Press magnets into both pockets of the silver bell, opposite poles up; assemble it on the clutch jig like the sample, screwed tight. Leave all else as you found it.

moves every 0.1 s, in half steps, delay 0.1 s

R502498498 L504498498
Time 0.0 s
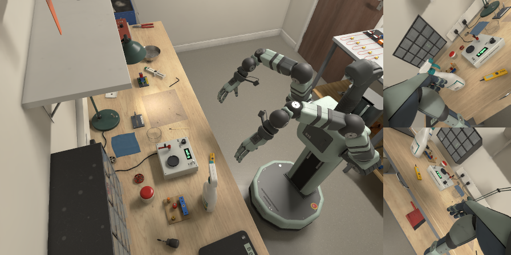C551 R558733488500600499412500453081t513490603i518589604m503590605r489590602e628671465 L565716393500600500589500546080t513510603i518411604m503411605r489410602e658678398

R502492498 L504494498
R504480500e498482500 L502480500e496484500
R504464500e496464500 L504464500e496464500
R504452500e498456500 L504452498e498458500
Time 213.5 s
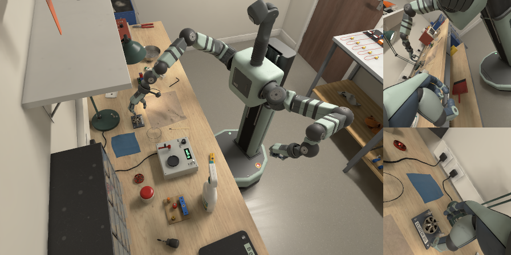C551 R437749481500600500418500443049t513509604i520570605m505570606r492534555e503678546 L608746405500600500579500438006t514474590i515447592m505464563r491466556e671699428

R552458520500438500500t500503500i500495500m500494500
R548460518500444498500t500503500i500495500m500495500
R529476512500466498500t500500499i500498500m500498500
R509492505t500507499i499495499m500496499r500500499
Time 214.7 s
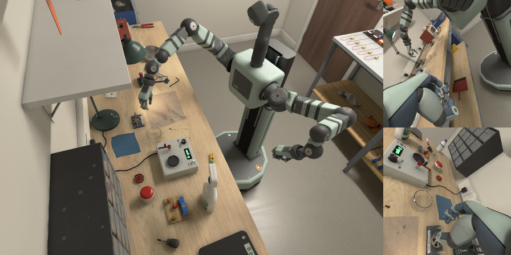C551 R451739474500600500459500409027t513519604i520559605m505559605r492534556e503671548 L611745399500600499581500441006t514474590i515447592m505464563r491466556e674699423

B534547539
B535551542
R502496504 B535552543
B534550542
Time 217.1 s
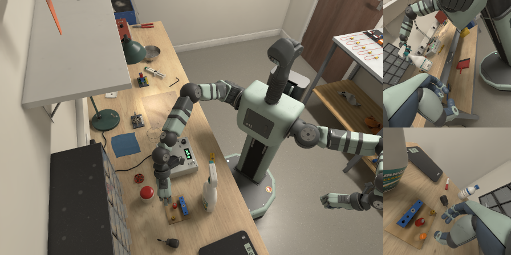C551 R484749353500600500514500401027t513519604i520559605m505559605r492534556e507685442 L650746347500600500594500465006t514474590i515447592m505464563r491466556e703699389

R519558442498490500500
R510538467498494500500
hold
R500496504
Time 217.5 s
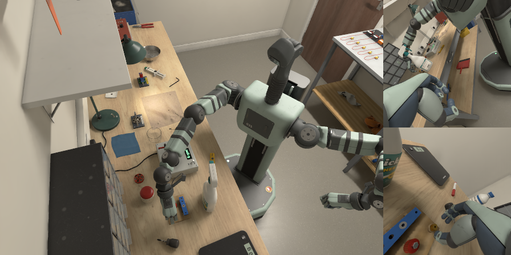C551 R489759341501600500524500403027t513519604i520559605m505559605r492534556e511702430 L650746347500600500594500465006t514474590i515447592m505464563r491466556e703699389

hold
R500502504
R502516504500502502500
R503528506
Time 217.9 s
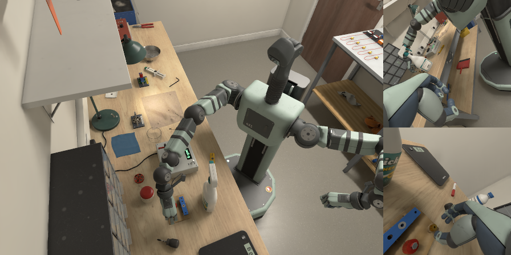C551 R488759341500600500524500403027t513519604i520559605m505559605r492534556e511702429 L651745347500600500594500465006t514474590i515447592m505464563r491466556e703699389

R501528508
R499522506
R500512504
hold
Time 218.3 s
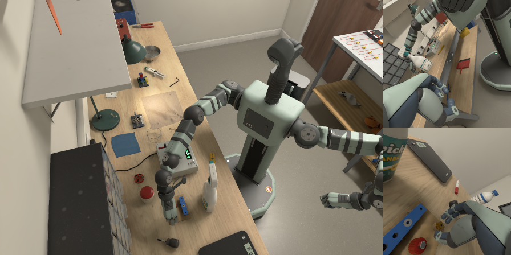C551 R489765341500600500524500403027t513519604i520559605m505559605r492534556e510703430 L650746347500600500594500465006t514474590i515447592m505464563r491466556e703699389

hold
R502498504t500501500i500498500m500499500
Rt500504500i500495500m500495500
hold
Ri500495500m500495500
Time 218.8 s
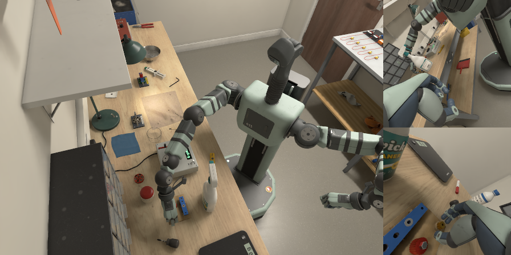C551 R489766341500600500524500403024t513520604i520557605m505558605r492534556e510704430 L650746347500600500594500465006t514474590i515447592m505464563r491466556e703699389

Rt500503500i500495500m500495500
Rt500503500i500495500m500495500
Ri500495500m500495500
Rt500503500i500494500m500495500
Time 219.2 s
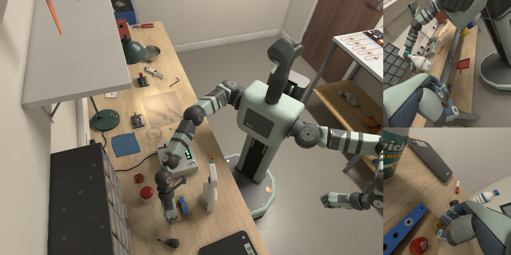C551 R489766341500600500524500403014t513524604i520551606m505551605r492534556e510704430 L650746347500600500594500465006t514474590i515447592m505464563r491466556e703699389

Rt500503500i500494500m500495500
Rt500504501i500500499m500497500
Rt500503499i499498499m500499499r500500499
Rt501507498i499496498m500497498r500500497
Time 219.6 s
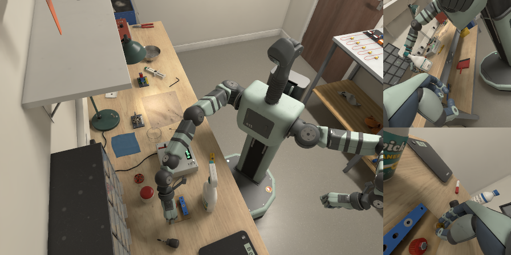C551 R489766341500600500524500403009t513526605i520547606m505547606r492534556e510704430 L650746347500600500594500465006t514474590i515447592m505464563r491466556e703699389

Rt501508497
Rt501509498i499494499m500495498
Rr500500498
Rt500508498i499494498r500500498
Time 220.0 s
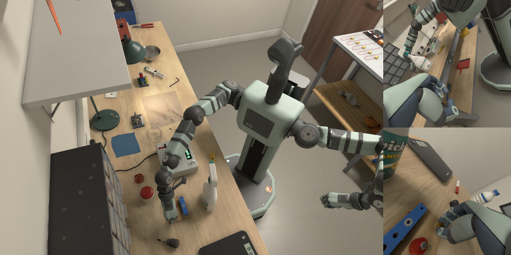C551 R489766341500600500524500403007t513527604i520547606m505548605r492534553e510704430 L650746347500600500594500465006t514474590i515447592m505464563r491466556e703699389

Rm499494498r500500498
R500498504
R500488504i498495498r500500498
R499474506
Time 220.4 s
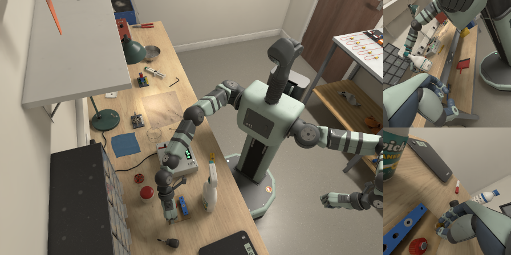C551 R489766341500600500524500403006t513527604i521546605m505547606r492534551e510704430 L650746347500600500594500465006t514474590i515447592m505464563r491466556e703699389

R496456514
R491444525t501508497r500501498
R483438542500506500500
R475442557500512498500
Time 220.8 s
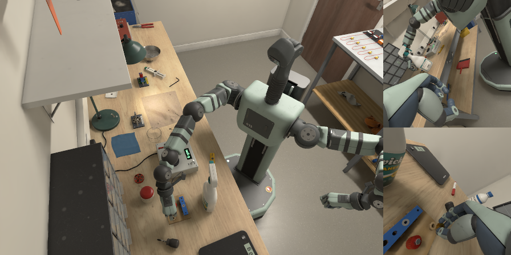C551 R488757344500600500524500403007t513527604i520546605m505546606r492534549e510697433 L650746347500600500594500465006t514474590i515447592m505464563r491466556e703699389

R465458574500520498500
R459476588502526500500m500496498r500501499
R458486594502530500500e476450578
R456488593500532500500
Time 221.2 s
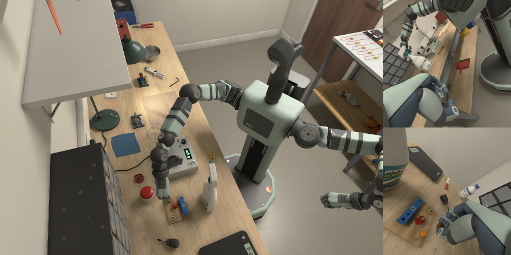C551 R482749356500600500512500401007t513527604i520546605m505546606r492535548e505682447 L650746347500600500594500465006t514474590i515447592m505464563r491466556e703699389

R456488593500532500500
R456488593500530500500
R456488593500530500500
R454488595502532500500
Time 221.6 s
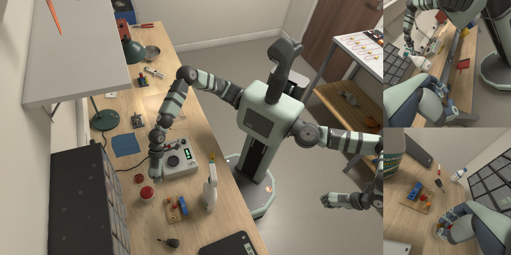C551 R472746379501600499485500401006t513527604i520546605m505546606r492536547e502674465 L650746347500600500594500465006t514474590i515447592m505464563r491466556e703699389

R454488595502532500500
R456488593500532502500
R456490593500530502500
R458494596502530500500
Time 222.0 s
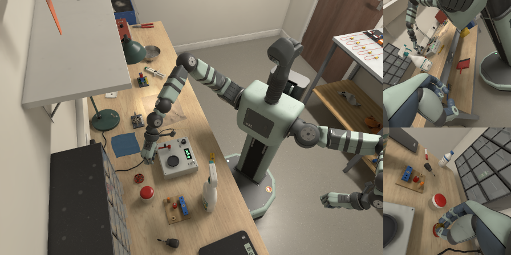C551 R462744399500600499462500408006t513527604i520546605m505546606r492536547e502670481 L650746347500600500594500465006t514474590i515447592m505464563r491466556e703699389

R460498596502532500500
R460502596500532500500
R460504596500532500500e502510563
R465504592500530500500
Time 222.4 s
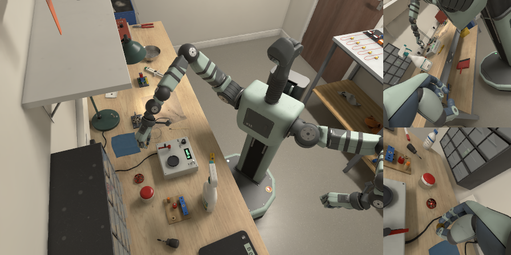C551 R453744420500600500441500419006t513527604i520546605m505546606r492536547e503669495 L650746347500600500594500465006t514474590i515447592m505464563r491466556e703699389

R473504577500524500500
R479502558502520500500
R482504548502516500500e511494511
R480504550500516500500e533458476
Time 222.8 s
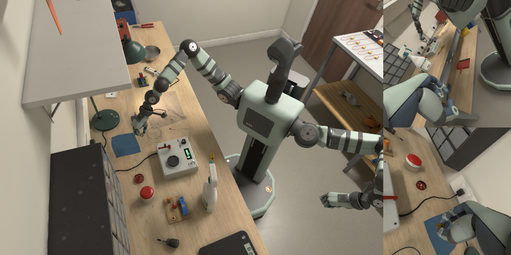C551 R447745437500600500427500432006t513527604i520546605m505546606r492536547e504671506 L650745348500600500594500465006t514474590i515447592m505464563r491466556e703699389

R474502567500522502500e545444457
R467500587500530502500e538458466
R466504597500532500500e522478481
R464508598500532500500e512486481
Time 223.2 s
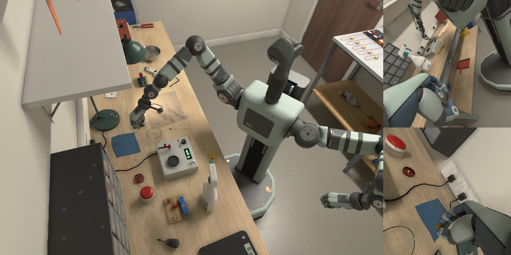C551 R441746451500600500416500446006t513527604i520546605m505546606r492536547e512662500 L650746347500600500594500465006t514474590i515447592m505464563r491466556e703700389

R463512590500528500500e503492474
R466514581500524500500e496498469
R476520564500518500500e487506476
R484526546e482512486
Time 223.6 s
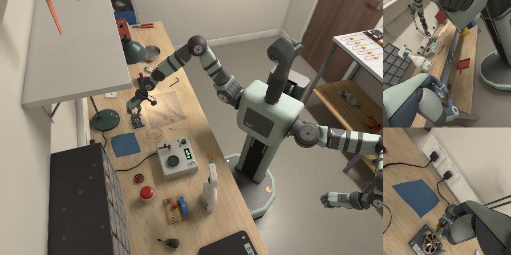C551 R433748471500600500406500465006t513527604i520546605m505546606r492536547e513660495 L650745347500600500594500465006t514474590i515447592m505464563r491466556e703699389

R491518525500504500500
R497506510
Rt500508498i499496499m500495497
hold
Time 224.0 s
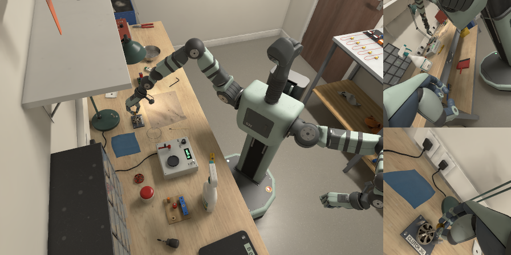C551 R431752477500600500405500470006t513527604i520546605m505546606r492536547e510662493 L650745347500600500594500465006t514474590i515447592m505464563r491466556e703699389

hold
hold
hold
R502500500
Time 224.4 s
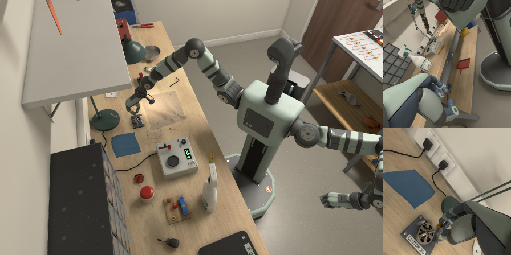C551 R431752477500600500405500470007t513527604i520546606m505546605r492536547e510662494 L650745347500600500594500465006t514474590i515447592m505464563r491466556e703699389

hold
hold
hold
R499508506
R499516510500500502500e491506491
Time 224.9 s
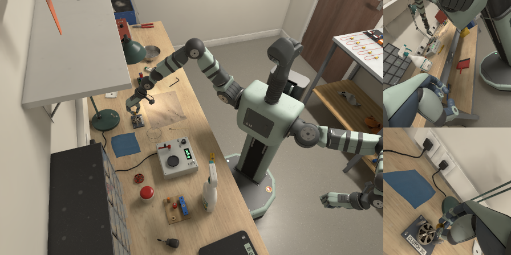C551 R431752477500600500405500469007t513527604i520546606m505546605r492536547e510662493 L650746347500600500594500465006t514474590i515447592m505464563r491466556e703699389

R499512508
hold
hold
hold
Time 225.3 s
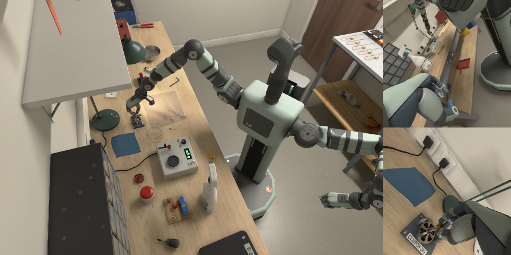C551 R431754478500600500405499470007t513527604i520546606m505546605r492536547e509663492 L650746347500600500594500465006t514474590i515447592m505464563r491466556e703699389

R502502502
R502504504e497502490
R500506504e496502483
R500504502e496502483
R500502500e497502488
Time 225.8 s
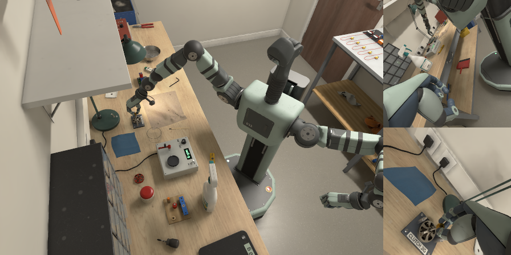C551 R431755478500600500405500470007t513527604i520546606m505546605r492536547e509663491 L650745347500600500594500465006t514474590i515447592m505464563r491466556e703700389

R502504502
hold
R500504502
R500506502
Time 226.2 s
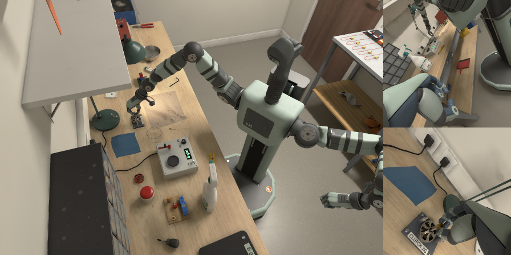C551 R431756478499600500405499470007t513527604i520546606m505546605r492536547e508663489 L650746347500600500594500465006t514474590i515447592m505464563r491466556e703700389

R500508502
R502510500
R502510502
R500510502
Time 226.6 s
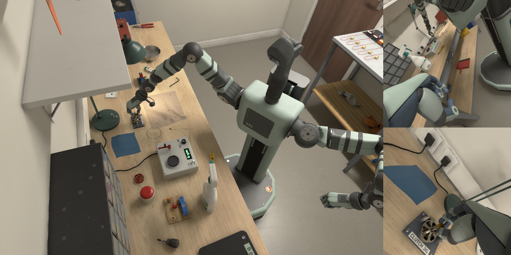C551 R431758478499600500405499470007t513527604i520546606m505546605r492536547e507664489 L650746347500600500594500465006t514474590i515447592m505464563r491466556e703700389

R500512502
R500510502
R502510502
R502510502
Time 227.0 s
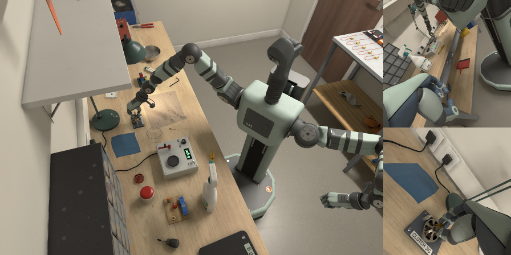C551 R431760478500600500405500470007t513527604i520546606m505546605r492536547e506665489 L650746347500600500594500465006t514474590i515447592m505464563r491466556e703700389

R500512500
R500510500
R500506502m500496498
R502506502
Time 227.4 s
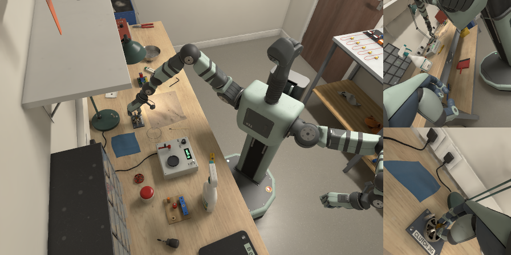C551 R431763478500600500405499470007t513527604i520546606m505546605r492536547e505666489 L650745347500600500594500465006t514474590i515447592m505464563r491466556e703700389

R500500502
R500498502
hold
hold
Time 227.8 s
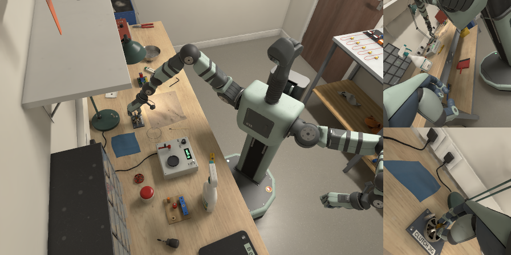C551 R431763478500600500405499470007t512527604i520546606m505546605r492536547e505666489 L650746347500600500594500465006t514474590i515447592m505464563r491466556e703700389

hold
hold
hold
hold
R502502500
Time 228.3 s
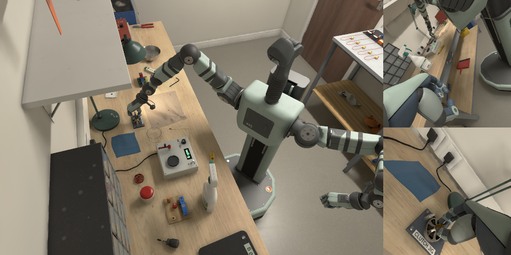C551 R431763478500600500405499470007t512527604i520546606m505546605r492536547e505666489 L650746347500600500594500465006t514474590i515447592m505464563r491466556e703700389

hold
R500504502
R500506502
R500500502
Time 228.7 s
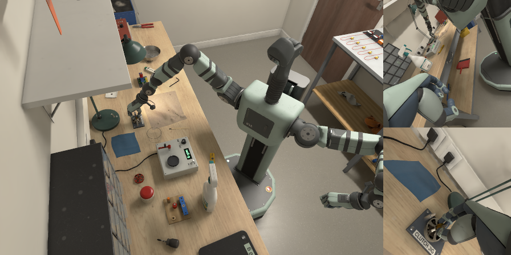C551 R431763478499600500405499470006t512527604i520546606m505546605r492536547e505667489 L650746347500600500594500465006t514474590i515447592m505464563r491466556e703700389

hold
hold
hold
hold
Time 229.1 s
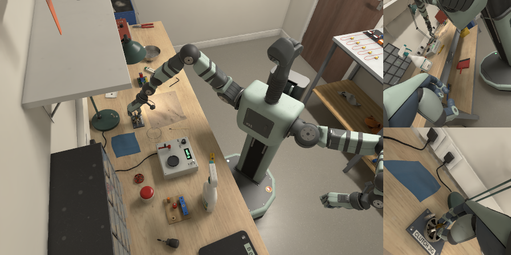C551 R431763478500600500405499470007t512527604i520546606m505546605r492536547e505667489 L650746347500600500594500465006t514474590i515447592m505464563r491466556e703700389

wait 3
R500502502
R500504502
hold
R502506502m500497499
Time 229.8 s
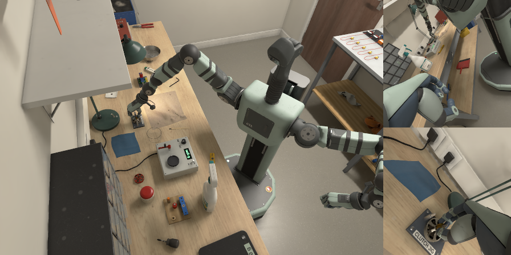C551 R431763478499600500405499470006t512527604i520546606m505546605r492536547e505667489 L650746347500600500594500465006t514474590i515447592m505464563r491466556e703700389

R500508502
R500510502
R500510502
R500510502
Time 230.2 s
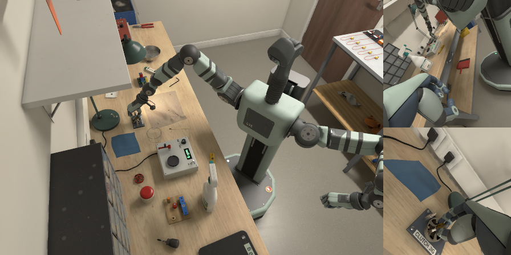C551 R431764478499600500405499470006t512527604i520545606m505546605r492536547e504667489 L651746347500600500594500465006t514474590i515447592m505464563r491466556e703700389

R500500502
hold
hold
hold
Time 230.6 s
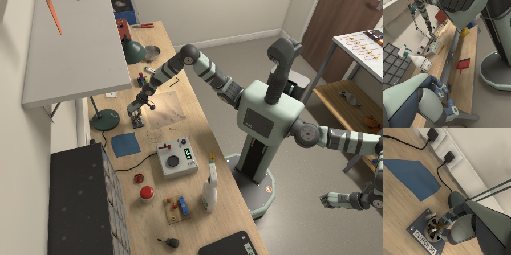C551 R431764478500600500405500470006t512527604i520545606m505546605r492536547e504667489 L650746347500600500594500465006t514474590i515447592m505464563r491466556e703700389

hold
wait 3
R502502502
R502504502
hold
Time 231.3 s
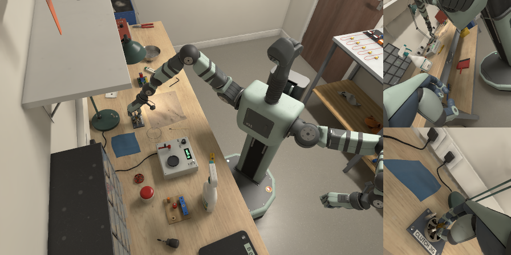C551 R431764478499600500405499470006t512527604i520546606m505546605r492536547e504667489 L650746347500600500594500465006t514474590i515447592m505464563r491466556e703700389

R500506502
R500508502
R500510502
R500512502
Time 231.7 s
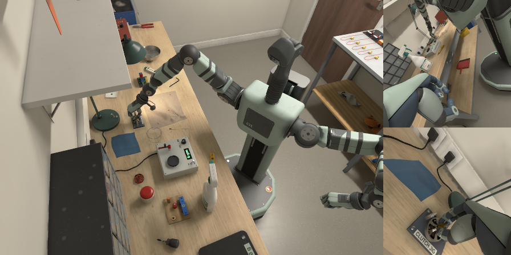C551 R431764478499600500405499470006t512527604i520545606m505546605r492536547e504667489 L651746347500600500594500465006t514474590i515447592m505464563r491466556e703700389

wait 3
Ri500498499m500498499
Rt500497501i501509501m501505501r500499502
Rt500474502i503536500m501527502r499499520
Rt499455494i499556490m500550495r498522545
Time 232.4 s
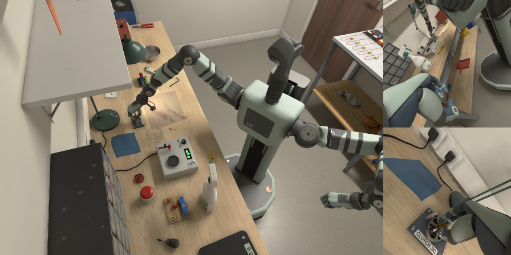C551 R431765478499600500405499470008t512526604i520547606m505547605r492536547e504668489 L650746347500600500594500465006t514474590i515447592m505464563r491466556e703700389

Rt500452488i500552485m498553488r496565543
Rt500465483i497532484m498540484r498572523
Ri497514491r500553499
Rt501491492i497506495
